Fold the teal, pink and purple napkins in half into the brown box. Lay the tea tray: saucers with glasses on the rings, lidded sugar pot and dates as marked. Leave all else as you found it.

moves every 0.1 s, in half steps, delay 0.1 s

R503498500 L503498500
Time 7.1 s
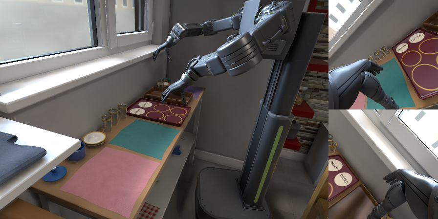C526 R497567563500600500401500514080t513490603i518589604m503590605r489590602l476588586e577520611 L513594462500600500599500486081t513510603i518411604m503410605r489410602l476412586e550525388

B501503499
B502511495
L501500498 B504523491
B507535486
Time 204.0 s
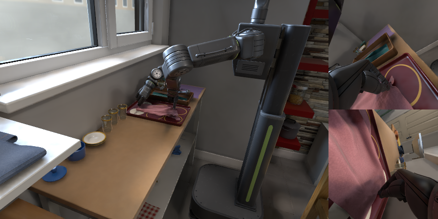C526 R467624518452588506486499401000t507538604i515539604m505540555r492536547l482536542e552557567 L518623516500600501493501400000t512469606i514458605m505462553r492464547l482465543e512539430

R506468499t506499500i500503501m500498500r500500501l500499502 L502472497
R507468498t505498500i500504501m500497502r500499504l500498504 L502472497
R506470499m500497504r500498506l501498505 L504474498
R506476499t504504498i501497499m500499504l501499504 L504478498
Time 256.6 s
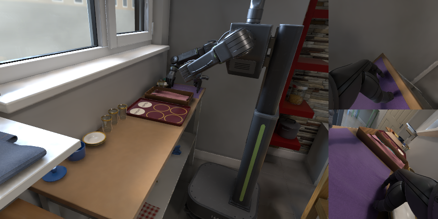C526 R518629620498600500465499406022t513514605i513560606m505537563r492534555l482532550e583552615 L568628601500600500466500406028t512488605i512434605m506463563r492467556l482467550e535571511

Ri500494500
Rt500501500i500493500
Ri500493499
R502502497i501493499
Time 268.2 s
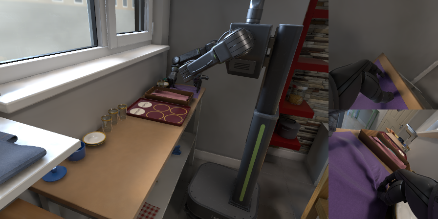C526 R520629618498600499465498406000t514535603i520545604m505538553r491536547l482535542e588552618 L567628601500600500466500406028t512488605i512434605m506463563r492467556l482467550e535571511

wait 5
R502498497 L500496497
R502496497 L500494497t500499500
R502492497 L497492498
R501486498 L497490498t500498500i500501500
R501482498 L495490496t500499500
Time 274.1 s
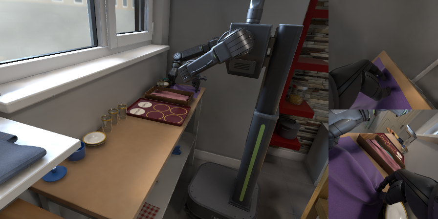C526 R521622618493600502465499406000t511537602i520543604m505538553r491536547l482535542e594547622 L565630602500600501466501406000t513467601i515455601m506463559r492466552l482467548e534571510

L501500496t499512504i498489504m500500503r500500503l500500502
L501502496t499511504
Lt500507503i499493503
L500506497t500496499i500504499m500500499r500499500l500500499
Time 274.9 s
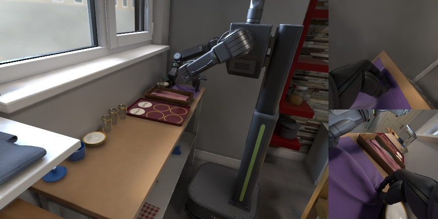C526 R521621618493600502465500406000t511537602i520543604m505538553r491536547l482535542e594547622 L564629601500600501466501406000t513468602i514457602m506463559r492466553l482467548e534571510

Lt500504502i499493503
L501502498t500498500i500500501m500500502r500499501l500500501
Lt501490497i502509497m500500497r500500498l500500498
Lt501486495i502513494m500500497
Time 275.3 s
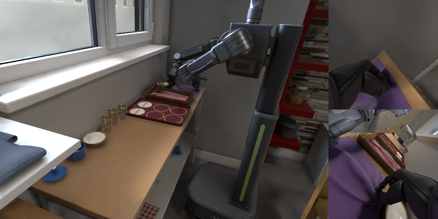C526 R521622618493600502465499406000t511537602i520543604m505538553r491536547l482535542e594547622 L565629602500600501466501406000t513468603i514455604m505463562r492466555l482467549e534571510

L500502497m500500497r500500498l501500498
Lt501489496m500500497r500500498l501499498
Lr500500498
Li502510496m500500497r500500498l500500498
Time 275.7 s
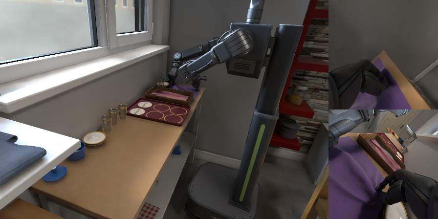C526 R521621618493600502465499406000t511537602i520543604m505538553r491536547l482535542e594547622 L565629601500600501466501406000t513465602i514457603m505463557r492466552l483466546e534571510

Lr500500498l500500498
Li502511495m500500498r500500498
Lt502488496m500500498r499500498l500500498
Lt502488495i502511495r499499498l500499499
L501498498m500499498l500499499
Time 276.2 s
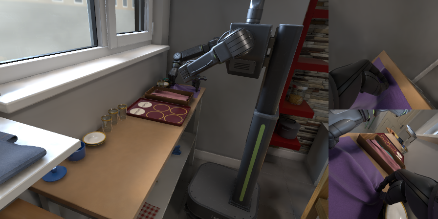C526 R521621618493600502465499406000t511537602i520543604m505538553r491536547l482535542e594547622 L565629602500600501466501406000t513464603i517458603m505463554r491466548l482466543e534571510

L501498498i501512495
L501496498r500499499
L501492496t502491497i497509496m500500501r500499500
L500488497t501497500i496502499m500501504r500500503l500500501
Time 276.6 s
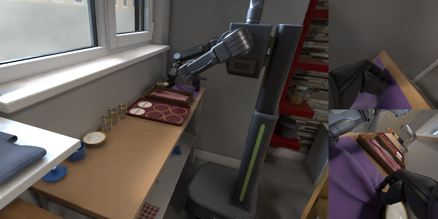C526 R521622618493600502465499406000t511537602i520543604m505538553r491536547l482535542e594547622 L565629602500600501466501406000t512464602i518459604m505462553r491465548l482465543e534571510

L500486497t501507502i496493501m500501506l501502505
Lt501507501i498491501m500502507r500501507l501502506
Lt501509501i498490501m500500506r500501505
L501496498t500505501i498494501m500500502r500500504l500500502
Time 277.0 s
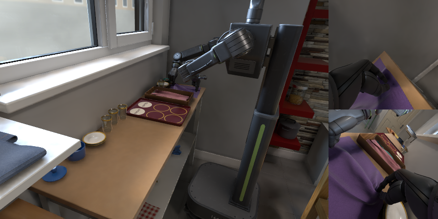C526 R521622618493600502465499406000t511537602i520543604m505538553r491536547l482535542e594547622 L564628602500600501466501406004t513472604i514448605m505464561r492466555l483467549e533570510

Lt500506500i499495500m500500502l500500501
L501498498499500502500t500503500m500500501
L501498498t500505500i500495500
Lt500503500
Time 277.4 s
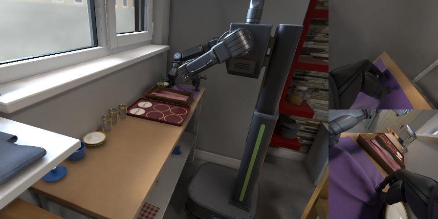C526 R521622618493600502465499406000t511537602i520543604m505538553r491536547l482535542e594547622 L564628602499600500466500406010t513476604i513445605m505464562r492466556l482467550e534570510

L501498498t500506500i499495500
Lt500503500
L501498498498500499500t500505500i500495500
Lt500503500i500497500
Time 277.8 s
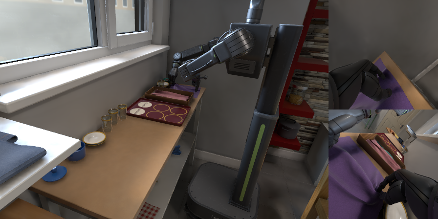C526 R521622618493600502465499406000t511537602i520543604m505538553r491536547l482535542e594547622 L564628602499600500466500406018t512481604i513439605m505464562r492466556l482467550e534570511

Lt500505500i500495500
Lt500503500i500498500
Lt500505500i500495500
Lt500502500i500498500
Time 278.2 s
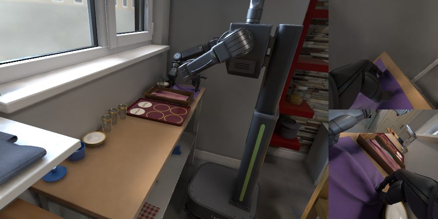C526 R521622618493600502465499406000t511537602i520543604m505538553r491536547l482535542e594547622 L565628602500600499466499406026t512487604i513434605m505464562r492466556l482467550e534570511

L501500498t500505500i500495500
L501504498t500504500
L501506498
L500506497
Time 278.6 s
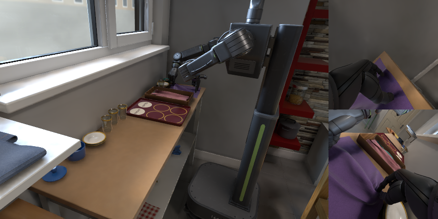C526 R521622618493600502465499406000t511537602i520543604m505538553r491536547l482535542e594547622 L565628602500600499466499406031t512491604i513430605m505464562r492466556l482467550e534570511

hold
hold
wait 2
L502500497
L502504497
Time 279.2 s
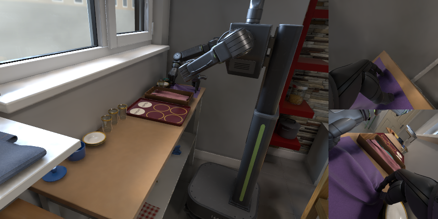C526 R521622618493600502465499406000t511537602i520543604m505538553r491536547l482535542e594547622 L564629602500600499466499406032t512491604i513430605m505464562r492466556l482467550e534570511

L502506497
L501508498
L500508497
hold
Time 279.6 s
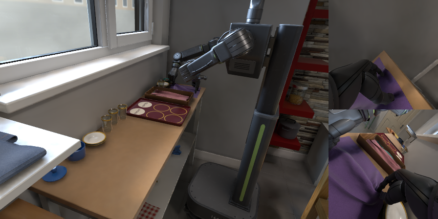C526 R521621618493600502465500406000t511537602i520543604m505538553r491536547l482535542e594547622 L565629602500600500466500406032t512491604i512430605m505464562r492466556l482467550e535570511

Lt501500500
L500506497
hold
L501504496t501499500i500500501
Lt500495500i500505500
Lt501488499i501512499m500500498r500500498l500500499
Lt501482497i502519497m500500497l500500498
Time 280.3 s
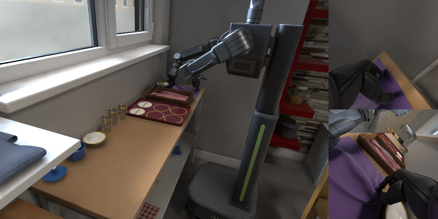C526 R521622618493600502465499406000t511537602i520543604m505538553r491536547l482535542e594547622 L565629602500600500466500406025t513486604i512433605m505463561r492466555l482467549e535570511

L501506496t501484498i502518498r500500497
Lt501489498i502515497m500500497l501500498
L499504494t500496500i501508499
Lt500500501i500504500r500500499l500500499
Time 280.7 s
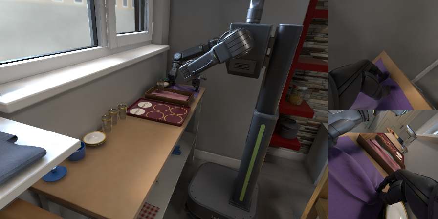C526 R521622618493600502465499406000t511537602i520543604m505538553r491536547l482535542e594547622 L565629602500600500466500406006t514473603i514445604m505463558r492466552l483467547e535570511

L499504494t499506502i499497501m500500502r500500501l500500501
Lt499512502i499492501m500500504r500500502
Lt499512501i499491501m500500504r500501502
Lt499513501i499490501m500500502r500500502l500500502
Lt500513501i499489501m500500501
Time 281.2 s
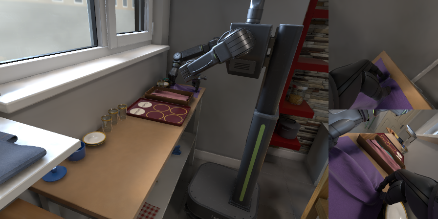C526 R521621618493600502465500406000t511537602i520543604m505538553r491536547l482535542e594547622 L565629602500600500466500406014t513479603i513442604m505464562r492467554l482467549e535570511

Lt500512501i499488501
Lt500511501i499488501
Lt500510501i499489501
Lt500506501i499492501
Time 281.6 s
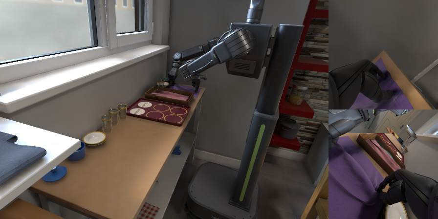C526 R521621618493600502465499406000t511537602i520543604m505538553r491536547l482535542e594547622 L565629602500600500466500406024t513486604i513437605m505464562r492466555l482467550e535570511

Lt500496500i500501501
Lt501487498i501510499m500500498r500500498l500500499
L500506497t501481496i502517496m500500497l500500498
Lt501482496i502518496r500500497l501500498
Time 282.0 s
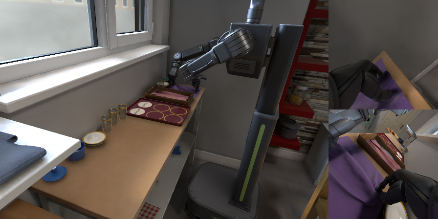C526 R521622618493600502465499406000t511537602i520543604m505538553r491536547l482535542e594547622 L565629602500600500466500406011t513475603i513440605m505464560r492466554l482467549e535570511

Lt501488497i502517496m500500497l501500498
Lt500496500i501508499m500500497r500500498l501500498
Lt500501501i500502500r500500498l500500498
L501504496t499503501i499498501m500500497r500500498l500500498
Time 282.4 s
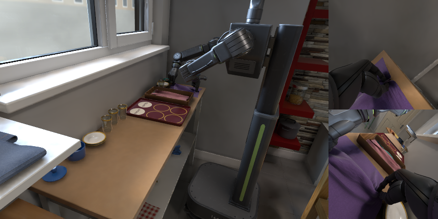C526 R521621618493600502465499406000t511537602i520543604m505538553r491536547l482535542e594547622 L564630602500600500466500406000t514467602i514452603m505464557r492466551l483467546e535570511

Lt499503501i499498501r500500498
Lt499504502i499497502m500499499r500499499l500499499
Lt500505502i499496502m500499501l500499500
Li499495502m500500502r500499501
Lt500506502i499494502r500500501l500500501
Lt500508502i499492502m500500502r500500503l500500501
Lt500511502i499490502m500500502r500501504l500500501
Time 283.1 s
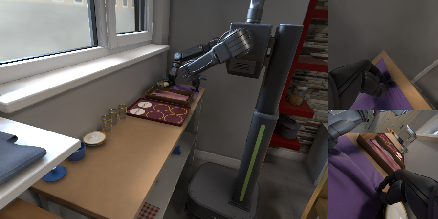C526 R521621618493600502465499406000t511537602i520543604m505538553r491536547l482535542e594547622 L565630602500600500466500406000t513468602i514453603m506463557r492465551l482466546e535570511

Lt500512502i499489502m500502504r500501504l501502503
Lt499513502i498488502m500501504
Lt499513502i498487502l500501502
Lt499514502i498487502
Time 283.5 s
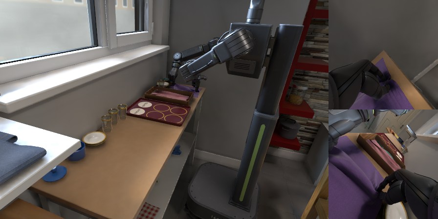C526 R521621618493600502465499406000t511537602i520543604m505538553r491536547l482535542e594547622 L565629602500600500466500406005t513474603i513448604m506464561r492467555l483468549e535570511

Lt499511502i498489502m500499501
Lt499510502i498490502l500499501
L500506497t500498501i500500501
Lt501489498i501508498m500500498r500500498l500499499
L498506496t502483495i503514496m500500497l501500498
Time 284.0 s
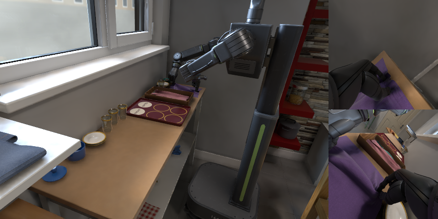C526 R521621618493600502465500406000t511537602i520543604m505538553r491536547l482535542e594547622 L565629602500600500466500406009t513476604i513445605m506464562r492467555l482467549e535570511

Lt501484495i502513496r500500497l501500498
L501504498t500490497i500503499m500500497l501500498
Lt500498500i499497501r500500498l500500498
Lt500500501i499495502m500500497r500500498l500500498
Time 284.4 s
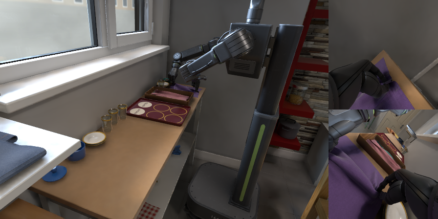C526 R521622618493600502465499406000t511537602i520543604m505538553r491536547l482535542e594547622 L564630602500600499466499406000t513468602i514455602m506464558r492467552l483467546e535570511

Lt500501501i499495502
Lt500502501i499496502m500499499r499499499l500499499
Lm500500501l500499500
Lm500500502r500499501l500500501
Lt500502501i499496501m500500502r500500502l500500502
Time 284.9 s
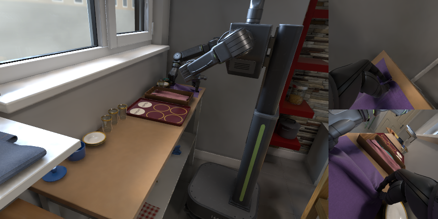C526 R521621618493600502465499406000t511537602i520543604m505538553r491536547l482535542e594547622 L565629602500600499466499406000t513469603i514452604m506463558r492466551l482466546e535570511

Lt500497500i500501500m499500502r500500502
L500502497t501491498i501506498m499500500r500499500
Lt502486495i502512496m500500498r500499498l500500498
L501502498t502486495i502511496
L501500498t502486495i502510496m500500497r500500498
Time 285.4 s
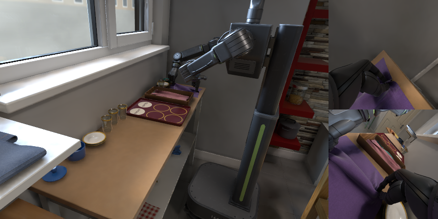C526 R521621618493600502465499406000t511537602i520543604m505538553r491536547l482535542e594547622 L564629602500600499466499406000t513467603i515455603m505463555r492465550l482466545e535570511

Lr500500498l500499498
Li502511495m500500498
Lt501485494m500499498r500499498
Ll500499499
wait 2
L501498498
L504496498
L504490498
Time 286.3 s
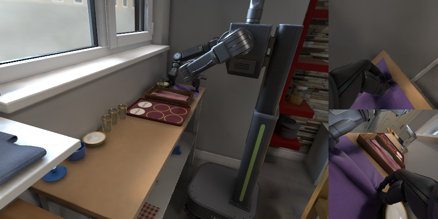C526 R521622618493600502465499406000t511537602i520543604m505538553r491536547l482535542e594547622 L564629602500600499466499406000t514467603i515455603m505462553r492464547l481465543e535570511

L504486498
L505480496
L504476495
L506472495
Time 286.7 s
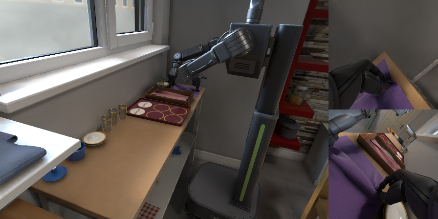C526 R521622618493600502465499406000t511537602i520543604m505538553r491536547l482535542e594547622 L565627602500600499466499406000t514467603i515455603m505462553r492464547l481465543e534570511

L506468495
L506470495
L506476495
L505484496
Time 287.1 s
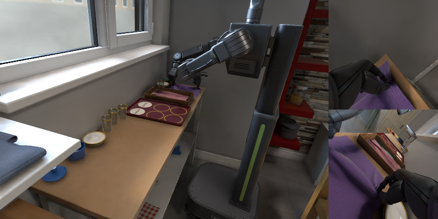C526 R521622618493600502465499406000t511537602i520543604m505538553r491536547l482535542e594547622 L566623602500600499466499406000t514467603i515455603m505462553r492464547l481465543e532569511

hold
hold
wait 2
R501494496 L501494496
R501490496502500501500 L501490496
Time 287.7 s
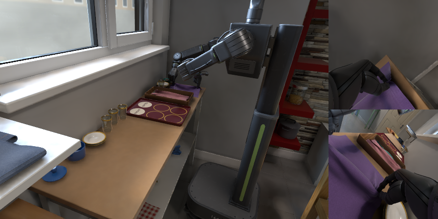C526 R521621618493600502465499406000t511538602i520543604m505538553r491536547l482535542e594547622 L566622602500600499466499406000t514467603i515455603m505462553r492464547l481465543e532568511

R499480494504500501500 L499480494
R498470493506500502500 L498470493
R495460494509500502500 L496460492503500500500
R495454491509500502500 L496454492
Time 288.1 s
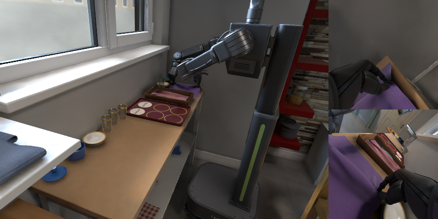C526 R520618618493600504465502406000t511538602i520543604m505538553r491536547l482535542e595545623 L566618601500600500466500406000t514467603i515455603m505462553r492464547l481465543e531567510

R495452491510498503500 L495452491
R493450489510498503500 L495450491
R494450488510498503500 L494448488
R493450487509500502500 L494448485
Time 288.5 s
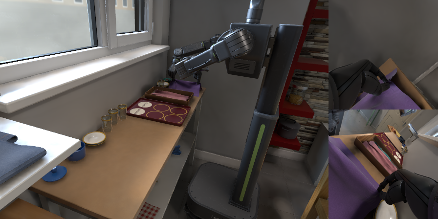C526 R519611617491599510466506406000t511538602i520543604m505538553r491536547l482535542e597540625 L565611600500600501466500406000t514467603i515455603m505462553r492464547l481465543e528565509

R492450484509500502500e501466506 L492450484e475474496
R491450483509500502500 L491450483e471464498
R489450481510500503500 L491450483e467454500
R490450480510500503500 L489452481e470458497
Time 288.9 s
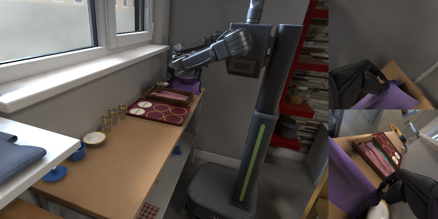C526 R518604615490599514466510406000t511538602i520543604m505538553r491536547l482535542e597535626 L564604598500600501466501406000t514467603i515455603m505462553r492464547l481465543e523560508

R492454481509500502500 L491456483e475466496
R494458482509500502500 L492460484
R494468488 L495468486
R496476489 L495476491
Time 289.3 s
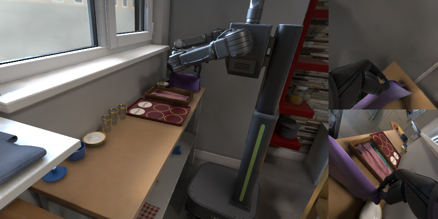C526 R516597613489598519466514407000t511538602i520543604m505538553r491536547l482535542e598531627 L562597596500600501466500406000t514467603i515455603m505462553r492464547l481465543e520556507

R498486493
hold
L501496496
hold
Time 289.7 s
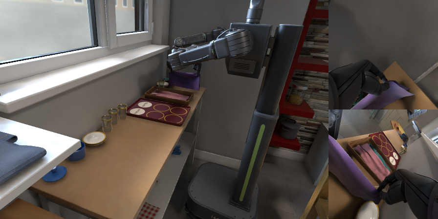C526 R516595612489597520466515407000t511538602i520543604m505538553r491536547l482535542e597530627 L562595595500600500466500406000t514467603i515455603m505462553r492464547l481465543e519555507

hold
hold
hold
R501498498503500500500
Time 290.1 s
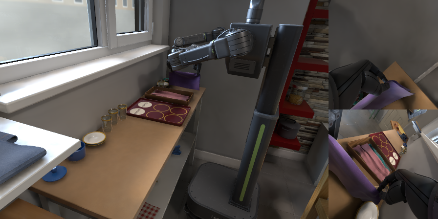C526 R516595612489597520466515407000t511538602i520543604m505538553r491536547l482535542e597530627 L562595595500600500466500406000t514467603i515455603m505462553r492464547l481465543e519555507

hold
hold
hold
hold
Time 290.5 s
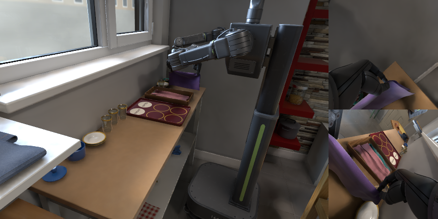C526 R516595612489597521466516407000t511538602i520543604m505538553r491536547l482535542e597530627 L562595595500600500466500406000t514467603i515455603m505462553r492464547l481465543e519555507

hold
hold
hold
hold
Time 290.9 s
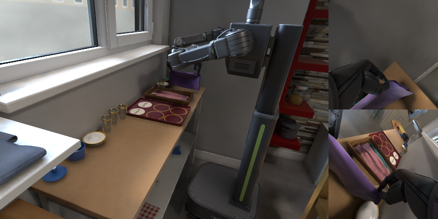C526 R516595612489597521466516407000t511538602i520543604m505538553r491536547l482535542e597530627 L562595595500600500466500406000t514467603i515455603m505462553r492464547l481465543e519555507

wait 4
R501498496
R501498493 L499500494
R497500490499500502500 L497500490
R494502482 L494502482
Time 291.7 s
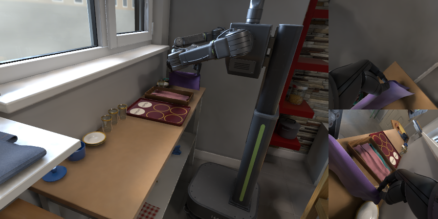C526 R516595612489597521466516407000t511538602i520543604m505538553r491536547l482535542e597530627 L561595595500600500466500406000t514467603i515455603m505462553r492464547l481465543e519555507

R490504474499498504500 L488504476
R486506466498498506500 L485506468
R484506462499498507500 L481508462
R482508458499498507500 L481508460
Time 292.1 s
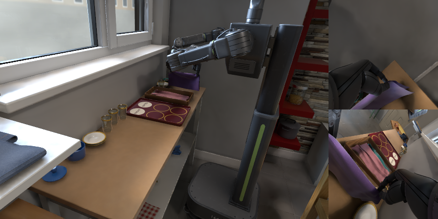C526 R514596609487597520466514407000t511538602i520543604m505538553r491536547l482535542e596531626 L560596592500600501466501406000t514467603i515455603m505462553r492464547l481465543e516556503

R482508458499498507500 L479508458
R482508458498500509500 L480508457
R482508458498500509500 L480508457
R480510457497500508500 L480510457
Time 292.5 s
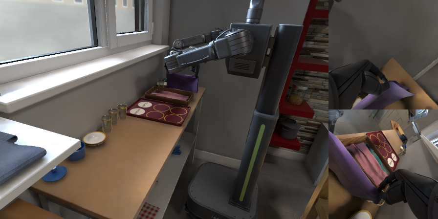C526 R511598603483597519466513407000t511538602i520543604m505538553r491536547l482535542e594532625 L556598586500600501466501406000t514467603i515455603m505462553r492464547l481465543e513557497

R482510455497498508500 L480510457
R483512456497500508500e477506490 L480512457
R483512456497500508500 L480512457
R482512458497500508500 L480512457
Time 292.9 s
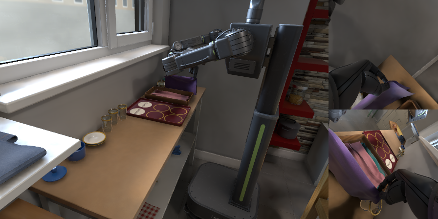C526 R507600596479596517466509407000t511538602i520543604m505538553r491536547l482535542e591534624 L553600579500600501466501406000t514467603i515455603m505462553r492464547l481465543e510558491

R482512458495498509500 L482512458
R482512458497498510500 L481512460
R482512458497500510500 L481512460
R479512461497500510500 L477512462
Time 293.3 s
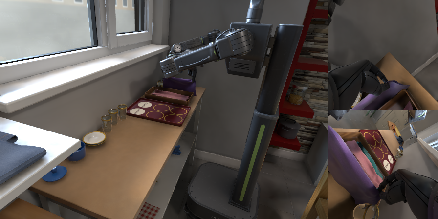C526 R504602590475596516466506406000t511538602i520543604m505538553r491536547l482535542e589535623 L550601574500600501466501406000t514467603i515455603m505462553r492464547l481465543e508559484

R477512464497500510500 L475512463
R472512468500500510500 L470514467
R469514471500500510500t504510496 L467514471
R467514474500500510500 L464514475
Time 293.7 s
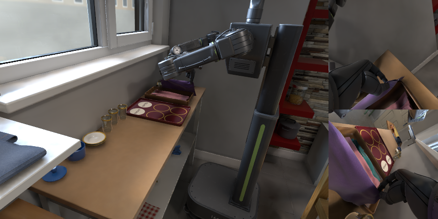C526 R500604585470594515466503406000t510538602i520543604m505538553r491536547l482535542e586538621 L545604568500600501466501406000t514467603i515455603m505462553r492464547l481465543e507560478

R466514476500500513500 L464514477
R468514480500500513500 L466512479
R470512479501500511500 L469510481
R478508486501500508500t504510496 L477508484e492490484
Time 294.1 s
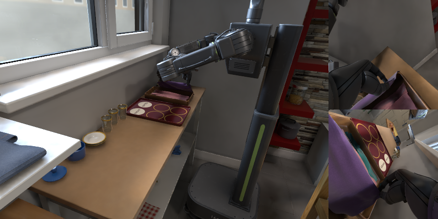C526 R494607582464592515466501406000t510539602i520543604m505538553r491536547l482535542e583541618 L540606565500600501466501406000t514467603i515455603m505462553r492464547l481465543e506559473

R484504488 L483506489e493492489
Re488502493
hold
R500500497 L500500497
